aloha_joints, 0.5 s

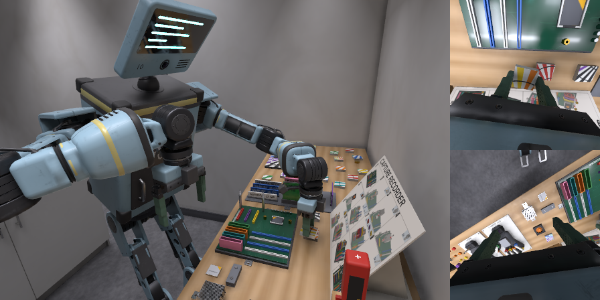R joints 113 45 -81 120 -81 99 -104, 396 -182 278, -1 0 -100, 0 100 0, 110. L joints 81 24 -66 73 63 -93 49, 571 175 72, 1 0 -100, -11 99 0, 46. Torso joints 469. Base. Camera 809 -515 602, -60 73 -34, 78 62 -6
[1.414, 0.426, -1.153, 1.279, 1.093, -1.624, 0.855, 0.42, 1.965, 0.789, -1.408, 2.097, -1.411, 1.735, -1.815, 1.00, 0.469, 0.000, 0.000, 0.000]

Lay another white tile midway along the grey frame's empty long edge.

[1.412, 0.822, -1.192, 1.817, 1.260, -1.666, 0.180, 0.33, 1.964, 0.788, -1.408, 2.097, -1.411, 1.735, -1.814, 1.00, 0.469, 0.000, 0.000, 0.000]
